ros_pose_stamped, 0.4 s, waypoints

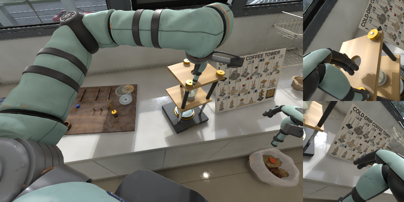R 399 -228 1053, 0 0 -100, 100 0 0, 81, tips 13 -10 103, 18 89 104, 3 90 105. L 479 17 1117, 0 -1 -100, -100 -1 0, 41, tips 13 -12 105, 20 -66 106, 6 -66 106. Base. Head 22 45. Camera 124 29 1383, 58 27 -77, 37 -93 -4
right_pose: {position: {x: 0.3987, y: -0.2277, z: 1.0531}, orientation: {x: -0.708, y: -0.707, z: -0.001, w: 0.002}}
right_gripper: {position: 0.0806}
right_thumb: {thumb_x: 0.0127, thumb_y: -0.0104, thumb_z: 0.1033}
right_index: {index_x: 0.0178, index_y: 0.0890, index_z: 0.1043}
right_middle: {middle_x: 0.0034, middle_y: 0.0896, middle_z: 0.1053}
left_pose: {position: {x: 0.4792, y: 0.0169, z: 1.1170}, orientation: {x: 0.712, y: -0.702, z: 0.000, w: 0.003}}
left_gripper: {position: 0.0406}
left_thumb: {thumb_x: 0.0130, thumb_y: -0.0124, thumb_z: 0.1049}
left_index: {index_x: 0.0200, index_y: -0.0655, index_z: 0.1056}
left_middle: {middle_x: 0.0058, middle_y: -0.0657, middle_z: 0.1058}
base: {forward: 0.0000, left: 0.0000, turn_left: 0.000}
head: {pan: 0.386, tilt: 0.781}

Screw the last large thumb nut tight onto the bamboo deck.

right_pose: {position: {x: 0.3981, y: -0.2270, z: 1.0534}, orientation: {x: -0.708, y: -0.707, z: -0.001, w: 0.001}}
right_thumb: {thumb_x: 0.0126, thumb_y: -0.0103, thumb_z: 0.1033}
left_pose: {position: {x: 0.4622, y: 0.0301, z: 1.1092}, orientation: {x: 0.712, y: -0.703, z: -0.001, w: 0.004}}
left_gripper: {position: 0.0411}
left_thumb: {thumb_x: 0.0129, thumb_y: -0.0125, thumb_z: 0.1049}
left_index: {index_x: 0.0200, index_y: -0.0658, index_z: 0.1048}
left_middle: {middle_x: 0.0058, middle_y: -0.0655, middle_z: 0.1058}
base: {forward: 0.0001, left: 0.0001, turn_left: 0.000}
